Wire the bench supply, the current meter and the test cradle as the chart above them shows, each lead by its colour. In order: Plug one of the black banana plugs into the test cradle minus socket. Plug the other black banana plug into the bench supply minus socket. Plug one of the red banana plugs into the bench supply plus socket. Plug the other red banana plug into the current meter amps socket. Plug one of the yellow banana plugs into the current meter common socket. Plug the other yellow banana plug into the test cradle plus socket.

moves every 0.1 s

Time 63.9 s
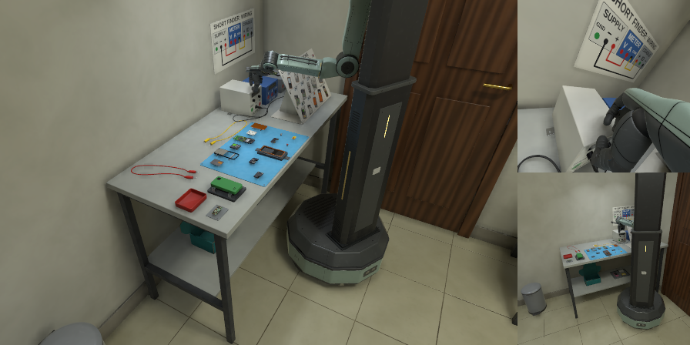C536 R485678686480597516473479594012t522534629i524579631m508552589r486548579e594631636

R471486513505472498500
R474486513505473498500
R476487512505475499500
R477488511504477500500
R479489510504478500500
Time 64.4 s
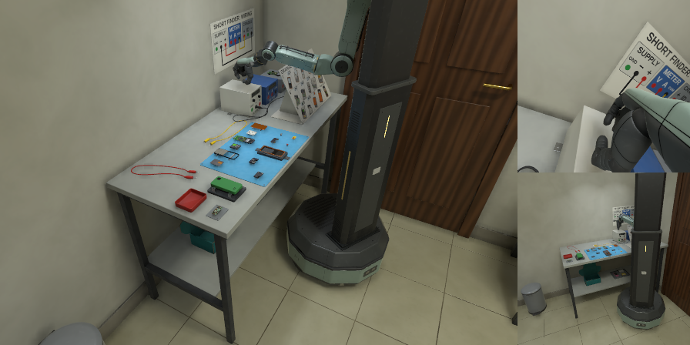C536 R471670692476596514432473568012t522534629i524579631m508552589r486548579e590631638

R479489510504479501500
R481491509504481501500
R486492507503486501500
R491495505501491501500
R495498503500495501500
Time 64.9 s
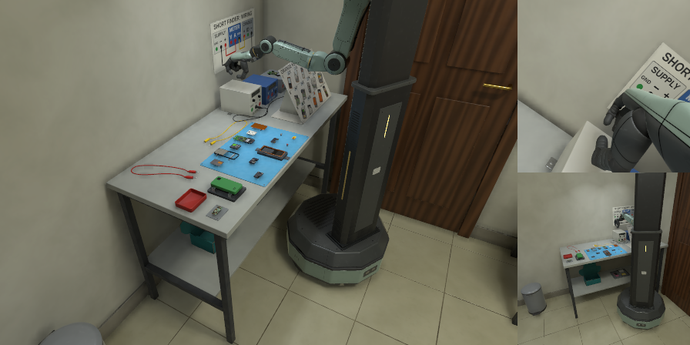C536 R463666696472595512417469546012t522534629i524579631m508552589r486548579e584630642

hold
R501500500500500500500
hold
hold
B500500503
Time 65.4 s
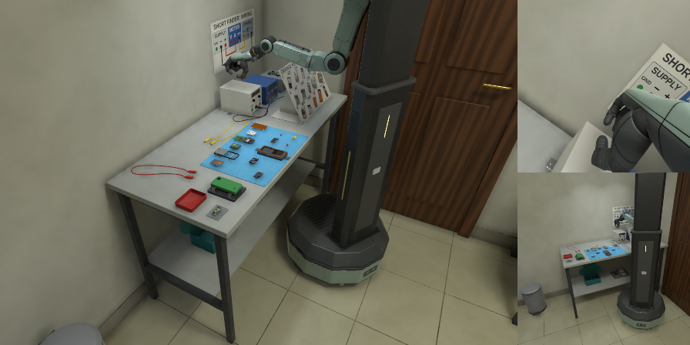C536 R463666696472595512416469545012t522534629i524579631m508552589r486548579e583630642

B500500508
B500500514
B500500520
R499500499 B500500526
B500500531
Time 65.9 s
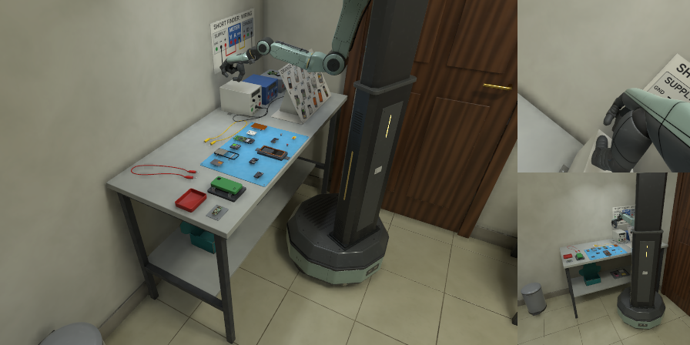C536 R457666685471595510413469539012t522534629i524579631m508552589r486548579e582630640

R500500499 B500500536
R500500499 B500500541
B500500546
B500500550
B500500553
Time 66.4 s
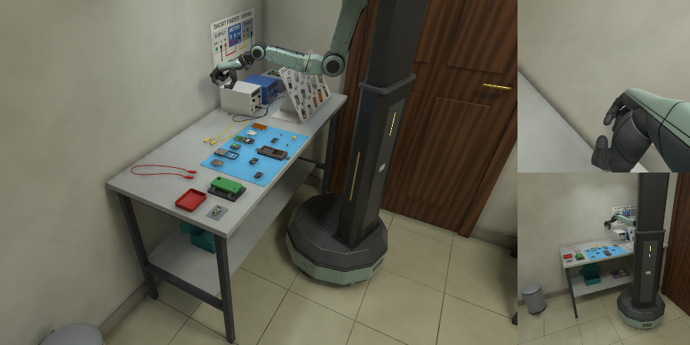C536 R448666658469595505408469523012t522534629i524579631m508552589r486548579e579630636

B500500557
R500500499 B500500560
B500500562
B500500565
B500500567
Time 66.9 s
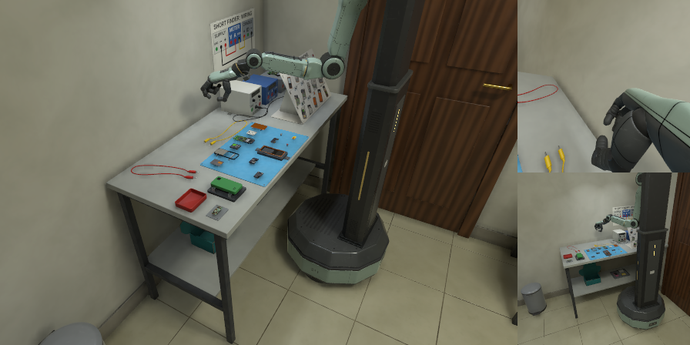C536 R443666618469595497405469500012t522534629i524579631m508552589r486548579e575630628

B500500568
B500500568
B500500567
B500500567
B500500566
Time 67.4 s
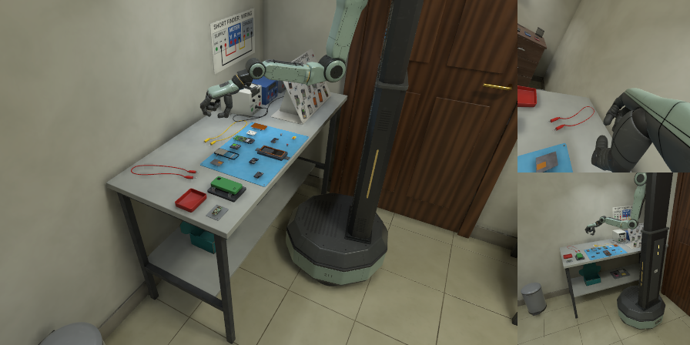C536 R449666575471595490408469476012t522534629i524579631m508552589r486548579e573630619

B500500566
B500500564
B500500561
B500500557
B500500554
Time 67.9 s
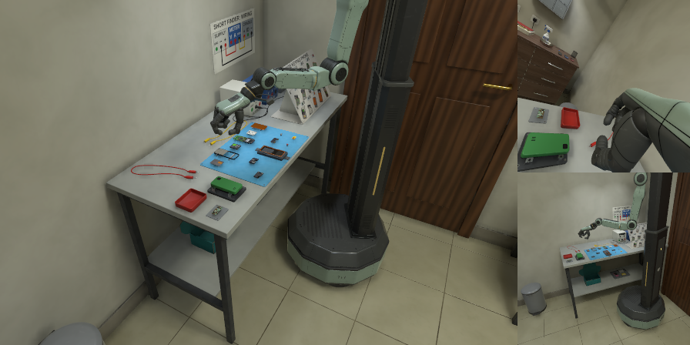C536 R463666538474595483416469454012t522534629i524579631m508552589r486548579e574630611

B500500551
B500500546
B500500542
R499500501 B500500537
B500500532
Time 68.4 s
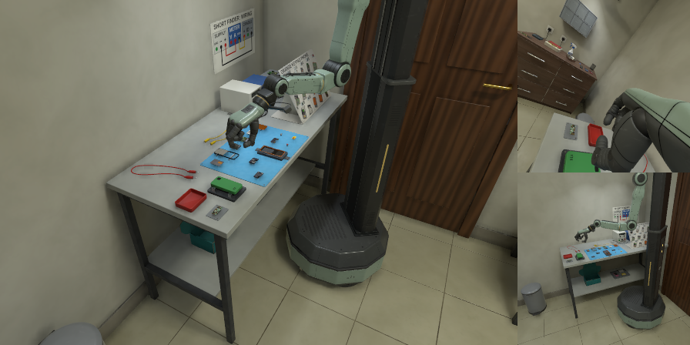C536 R478666516477595479425469441012t522534629i524579631m508552589r486548579e576630605

B500500526
B500500521
B500500515
R500500501 B500500509
hold
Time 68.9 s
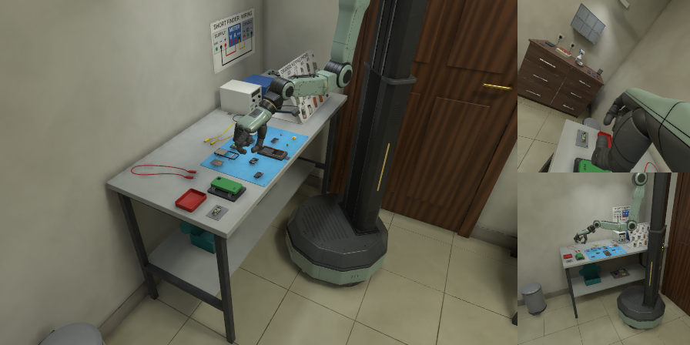C536 R485666508479595478429469437012t522534629i524579631m508552589r486548579e577630603

hold
hold
R498494502500499500500
R495486503501497501500
R490475506502495502500
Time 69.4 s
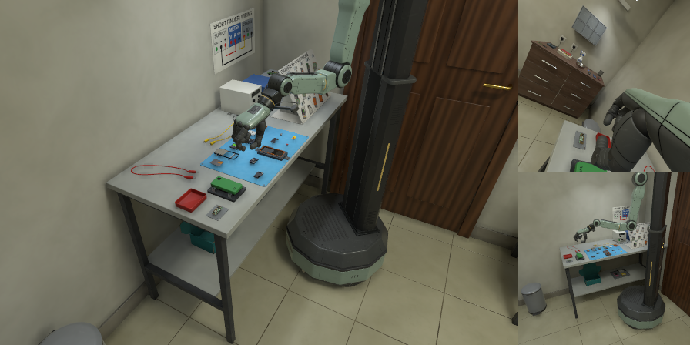C536 R484663509479595478430469435012t522534629i524579631m508552589r486548579e576630603

R485465509503494502500
R482455512503492502500
R479451514503491502500
R474455517504490501500
R469462519504489499500
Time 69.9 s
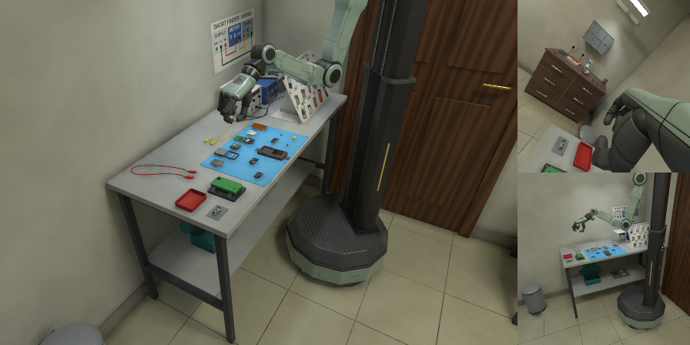C536 R471638517479596480445471422012t522534629i524579631m508552589r486548579e565627598

R462472523504488495500
R456480527504487493500
R454485529504488492500
R455488529504489491500
R458490527504490492500
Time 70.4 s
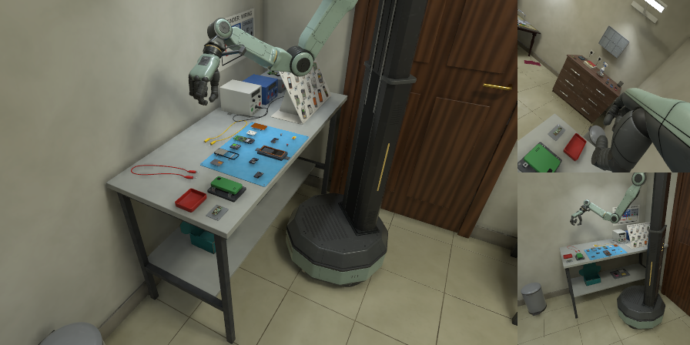C536 R448629532497599484461484409012t522534629i524579631m508552589r486548579e535614595

R461491525504491493500
R465492522504492494500
R469495519504493495500
R473499516504494496500
R475501515503494497500
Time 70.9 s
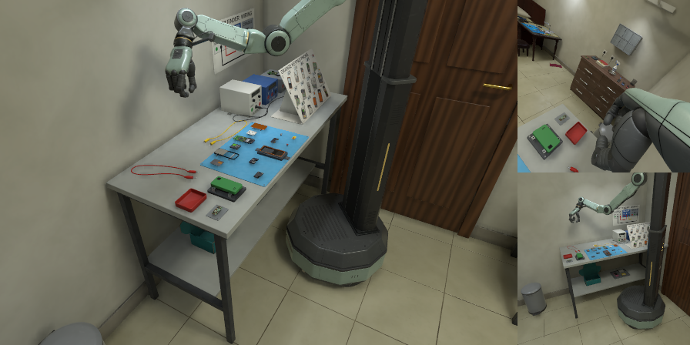C536 R431626544509599492475494403012t522534629i524579631m508552589r486548579e511594597

R478503514503494497500
R482506512503495498500
R484508510503496499500
R486509508502497499500
R490508506501497500500
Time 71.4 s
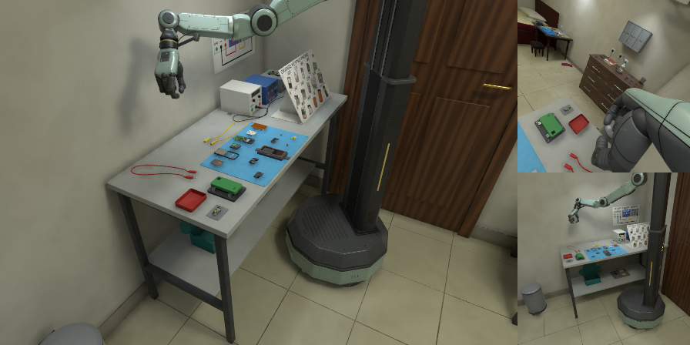C536 R421630550514599497483499401012t522534629i524579631m508552589r486548579e499576598

R495506504501498500500
hold
hold
hold
R499501500
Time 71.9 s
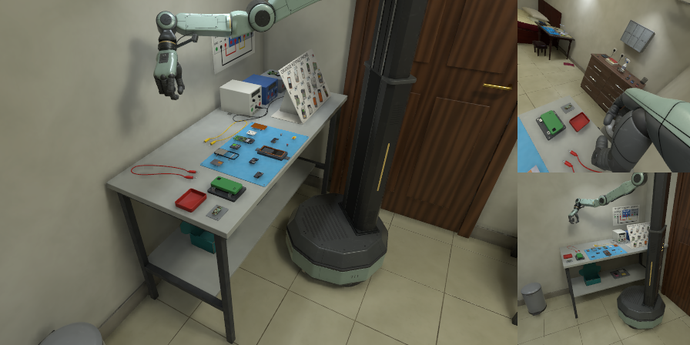C536 R421631551514599498484500401012t522534629i524579631m508552589r486548579e497572598

R499504500e500504500
R500507500e501510500
R501512500e501514500
R500515500e500515500
R500519500e500519500
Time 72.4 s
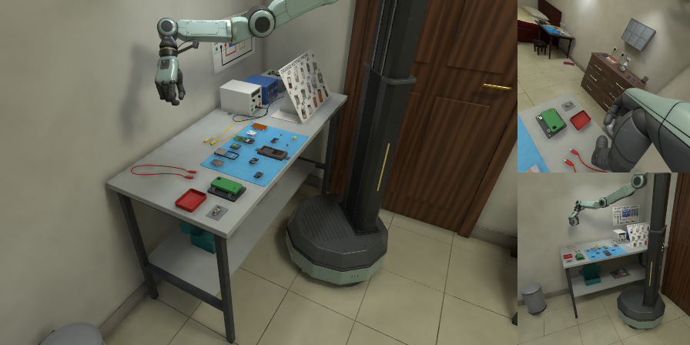C536 R421638551514599498484500401012t522534629i524579631m508552589r486548579e497577598

R500521500e500521500
R500524500e500521500
R500526500e500520500
R500523500e500520500
R500519500e500521500
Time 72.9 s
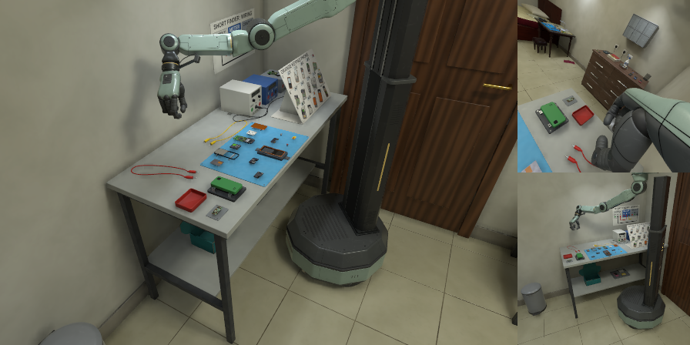C536 R421651551514599498484500401012t522534629i524579631m508552589r486548579e497588598

R500520500e500521500
R500520500e500521500
R500522500e500521500
R500521500e500521500
R500521500e500521500
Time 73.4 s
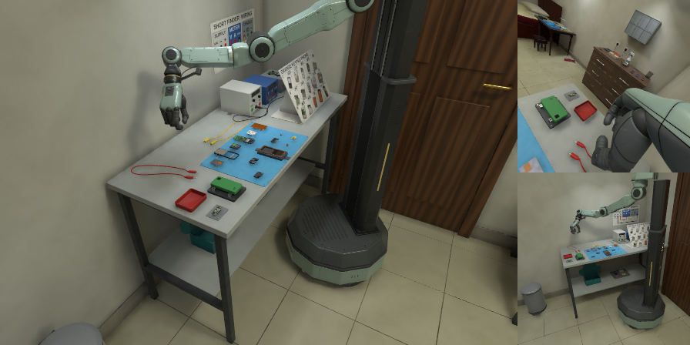C536 R421663551514599498484500401012t522534629i524579631m508552589r486548579e497600598

R500521500e500521500
R500520500e500521500
R500520500e500521500
R500520500e500521500
R500521500e500521500
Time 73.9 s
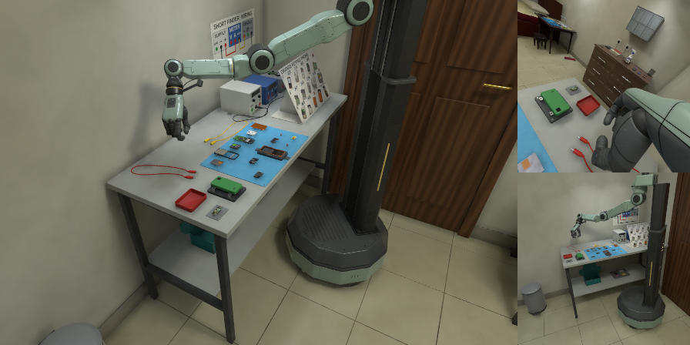C536 R421674551514599498484500401012t522534629i524579631m508552589r486548579e497612598

R500521500e500522500
R500521500e500522500
R500521500e500522500
R500522500e500522500
R500522500e500522500
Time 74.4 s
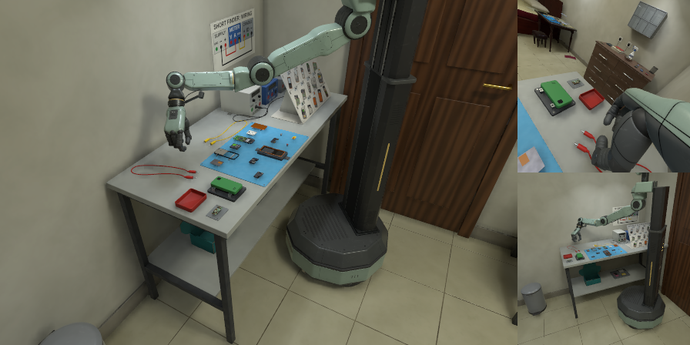C536 R421687551514599498484500401012t522534629i524579631m508552589r486548579e497624598

R500521500e501522500
R500521500e501522500
R500521500e500522500
R500521500e500522500
R500522500e500522500
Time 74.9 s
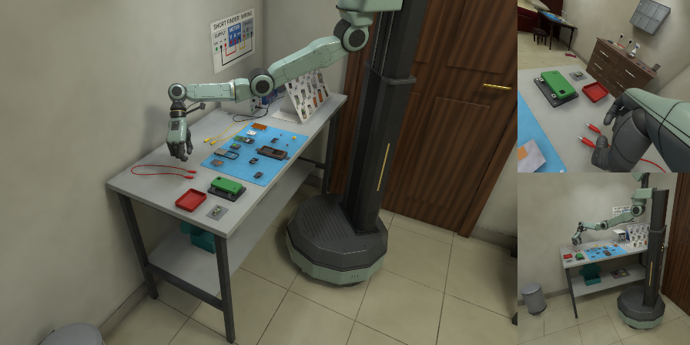C536 R421699551514599498484500401012t522534629i524579631m508552589r486548579e497636598

R500522500e500522500
R500520500e501522500
R500517500e501522500
R500514500e501520500
R500510500e501513500
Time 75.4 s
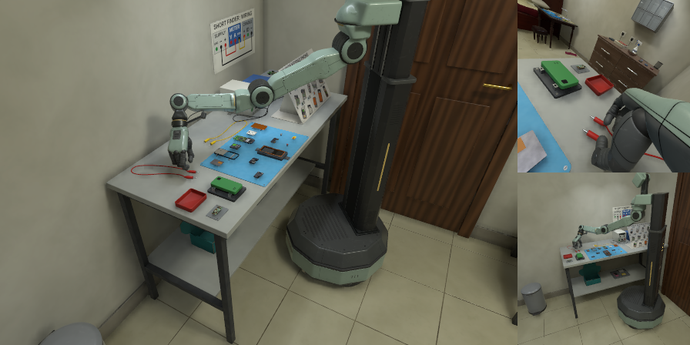C536 R421708551514599498484500401012t522534629i524579631m508552589r486548579e497648598

R500505500
hold
hold
hold
R501504500498500501500i500499500
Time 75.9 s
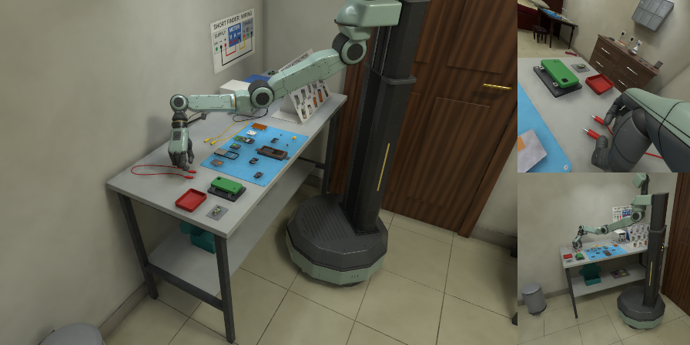C536 R420709551514599497484500401012t522534629i524579631m508552589r486548579e497649598

R502508500495500501500t500503500i500496500
R502512500493501501500t500504500i500495500
R502514501492501501500t500504500i500496500
R502514503494500501500
R501511504t500502500
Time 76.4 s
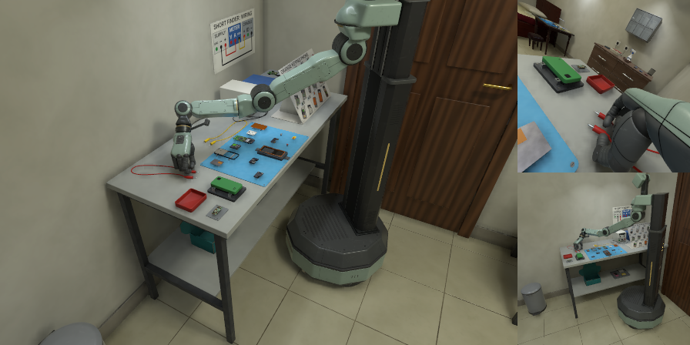C536 R421715551512598487484489402006t523538629i524574631m508552589r486548579e499655601

R501506505502500500500t500501498i501496498r500500499
R501504507506501499500t500498500i500499500r500500501
R501503505508500499500t500500501
R501502502508500499500t500501501r500500501
R500501500505500499500i500501500
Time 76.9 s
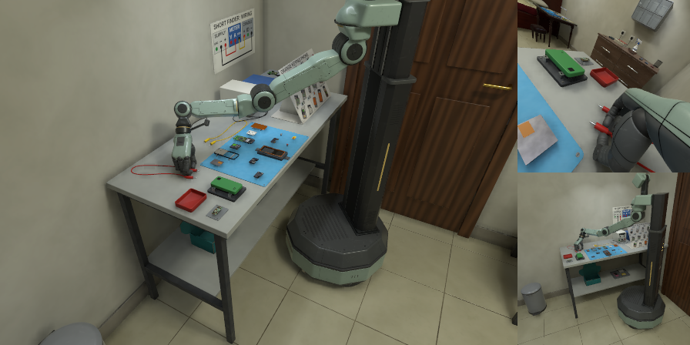C536 R422718554514599497483499401004t523539629i524572631m508552589r486548580e499655600

hold
hold
hold
R500501500t499503500i500497500
R500502500t500504500i501495500
Rt500504500
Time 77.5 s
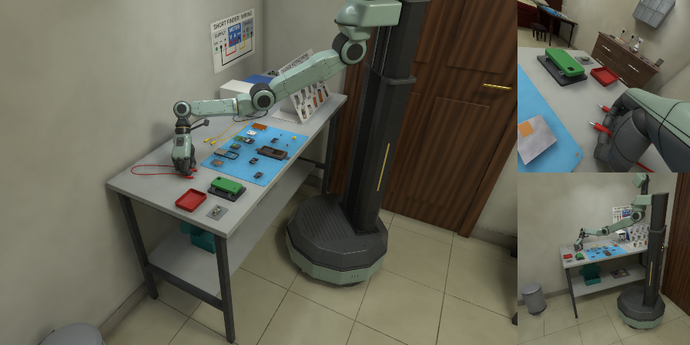C536 R422718554514599498483500401000t522542628i524571630m508552589r486548580e498653600

Rt500499500i499500500
Rt500502498i500497498m500500499r500500498
Rt501506496i501493496m500500496r500500496
Rt501510495i502490495
Rt501509496m500500496r500500496
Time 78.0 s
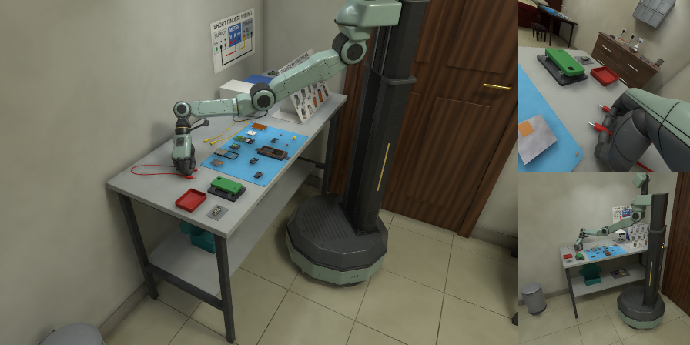C536 R422718554514599498483500401000t522543627i525568629m508552586r486548577e498653600

Rt501510496m500500496r500500497
Rm500500496r500500497
Rm500500496r500501497
Rm500500496r500501497
R501500500
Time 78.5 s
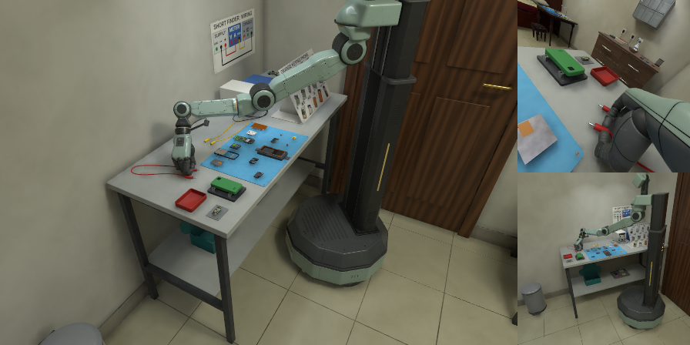C536 R422718554514599498483500401000t522544627i525568629m508552580r486549572e498653600

Rm500501497r500501497
R500500500
hold
Rt502509496m500501499r500501498
hold
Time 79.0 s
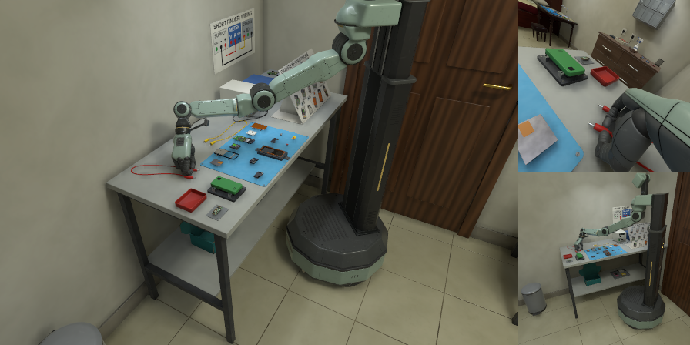C536 R422718554514599498483500401000t522544627i525568629m508554577r486550568e498653600

R500498500
R500494500e500496500
R500490500e500490500
R500486500e500485500
R500483500e500482500
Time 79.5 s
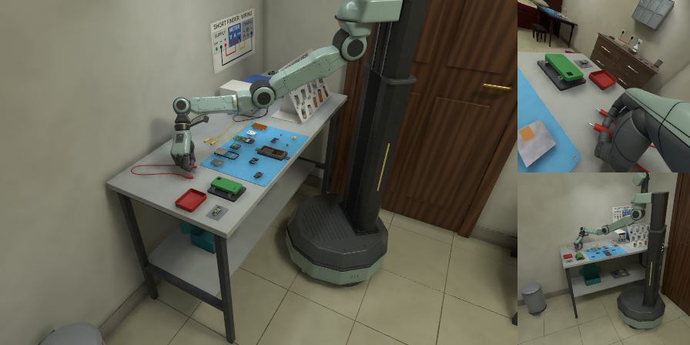C536 R422713554514599498483500401000t522544627i525568630m508554576r486551567e498650600

R500480500e501482500
R500477500e501483500
R501478500e501483500
R500479500e500481500
R500481500e500481500
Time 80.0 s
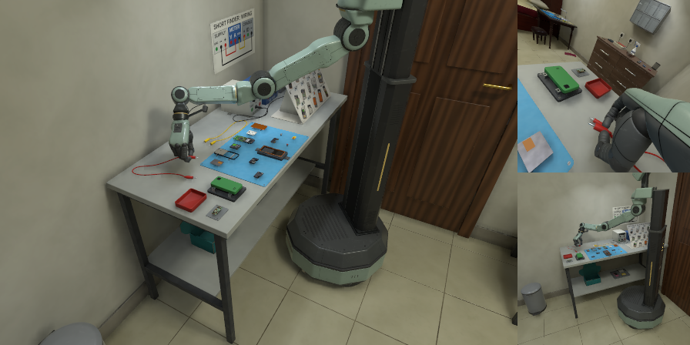C536 R422701554514599498483500401000t522544627i525568630m508554576r486551567e499640600

R500482500e500481500
R500482500e500481500
R500482500e500481500
R500482500e500481500
R500481500e500482500
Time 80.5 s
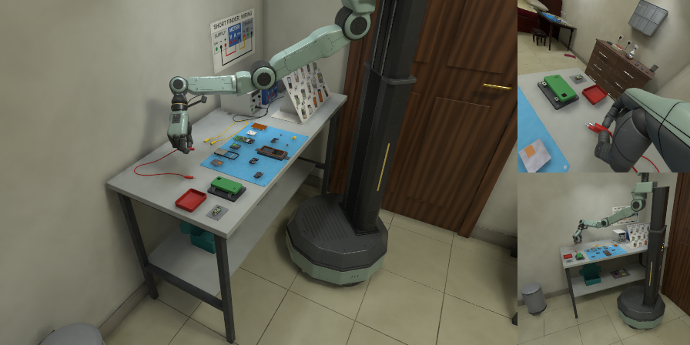C536 R422690554514599498483500401000t522544627i525568630m508554576r486551567e499629600

R500482500e500482500
R500482500e500482500
R500482500e500482500
R500481500e501483500
R501483500e501482500
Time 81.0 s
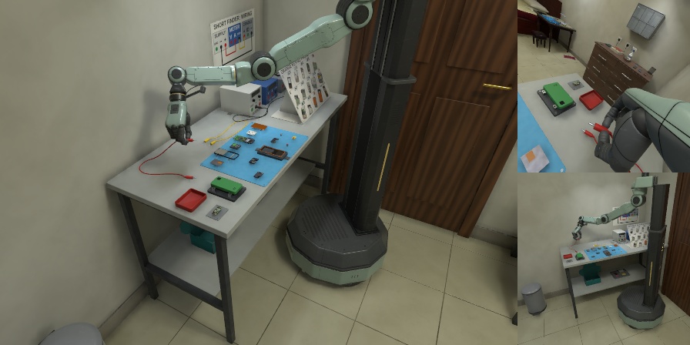C536 R422680554514599498483500401000t522544627i525568630m508554576r486551567e499619600

R501482500e500480500
R500480500e500479500
R500479500e500480500
R500480500e500480500
R500480500e500480500
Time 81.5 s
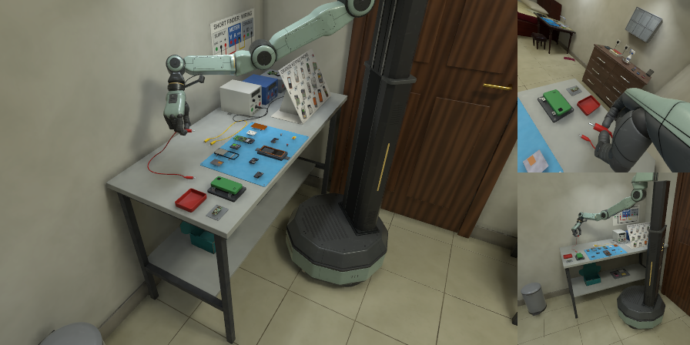C536 R422669554514599498483500401000t522544627i525568630m508554576r486551567e499608600

R500480500e500480500
R500480500e500480500
R500480500e500481500
R500481500e500482500
R500483500e500482500
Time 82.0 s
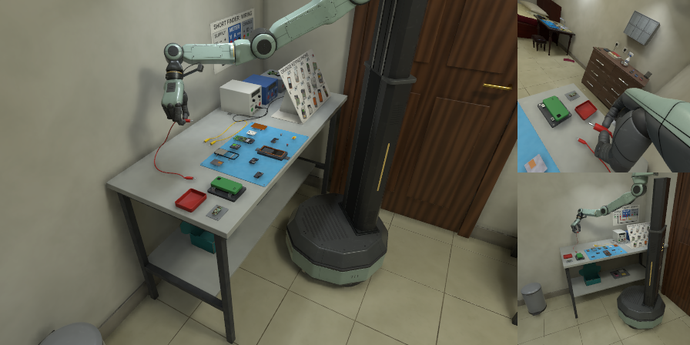C536 R422658554514599498483500401000t522544627i525568630m508554576r486551567e499597600

R500483500e500482500
R500482500e500482500
R500481500e500482500
R500482500e500482500
R500483500e500482500
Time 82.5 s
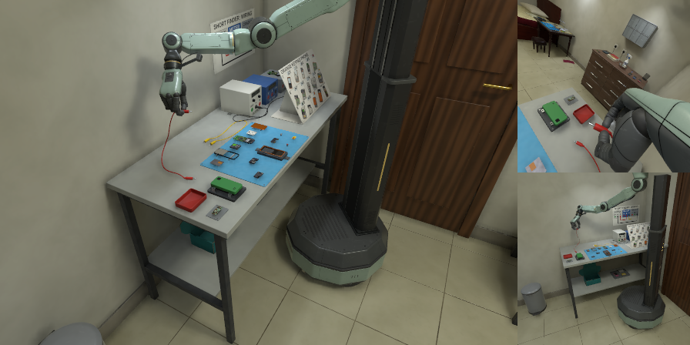C536 R422648554514599498483500401000t522544627i525568630m508554576r486551567e499587600

R500483500e501482500
R500482500e501482500
R501484500e500482500
R501488500e500481500
R500492500e500486500
